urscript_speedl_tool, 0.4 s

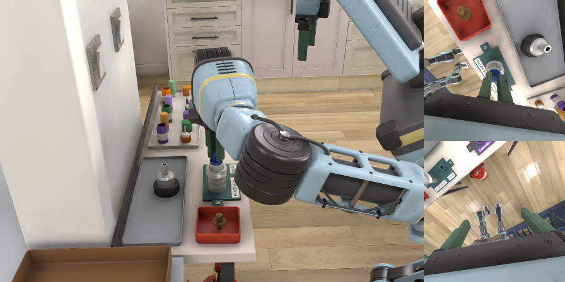R 221 346 1061, 0 100 0, 34 0 94, 110. L -7 517 856, 0 100 0, -76 0 64, 13. Base. Camera 1477, -2 49 87, 100 3 0

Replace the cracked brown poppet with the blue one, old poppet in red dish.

speedl(in_tool([0.000, 0.000, 0.000, 0.00, 0.00, 0.00]), a=5) # right
rq_move(0) # right
speedl(in_tool([0.001, -0.001, 0.011, 0.00, 0.00, 0.00]), a=5) # left
rq_move(236) # left
set_base([0.000, 0.000, 0.000])
